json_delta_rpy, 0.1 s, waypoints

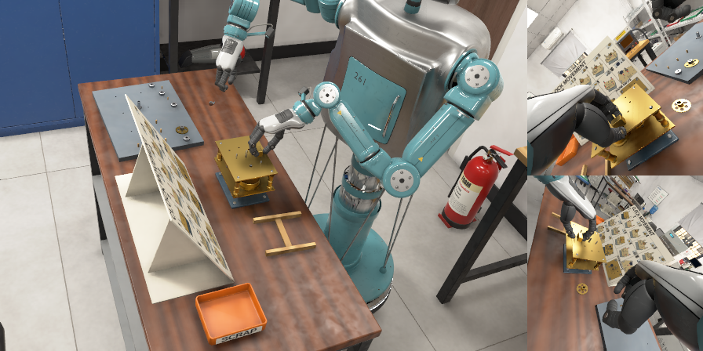R 407 -287 1033, 0 0 -100, 91 42 0, 7, tips 17 31 106, 18 63 108, 6 44 74. L 458 -77 978, 22 -11 -97, -92 29 -25, 17, tips 15 -33 123, 22 -64 125, 4 -66 124. Base. Camera 1267 646 1892, -55 -48 -68, -73 67 12

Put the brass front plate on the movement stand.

{"right": {"position": {"x": -0.2, "y": 0.6, "z": 0.0}, "rotation": {"roll": 0.0, "pitch": -0.1, "yaw": -0.1}, "thumb": {"thumb_x": 0.1, "thumb_y": 0.3, "thumb_z": 0.0}, "index": {"index_x": 0.0, "index_y": -0.1, "index_z": -0.1}, "middle": {"middle_x": 0.0, "middle_y": -0.3, "middle_z": -0.6}}, "left": {"position": {"x": 0.4, "y": -0.3, "z": -8.1}, "rotation": {"roll": -0.1, "pitch": -0.3, "yaw": 0.0}, "grip": 0.03, "thumb": {"thumb_x": 3.1, "thumb_y": -19.3, "thumb_z": -7.0}, "index": {"index_x": -0.9, "index_y": 13.0, "index_z": -4.6}, "middle": {"middle_x": 0.2, "middle_y": 5.9, "middle_z": -2.4}}, "base": {"forward": -0.2, "left": -0.2, "turn_left": 0.0}}
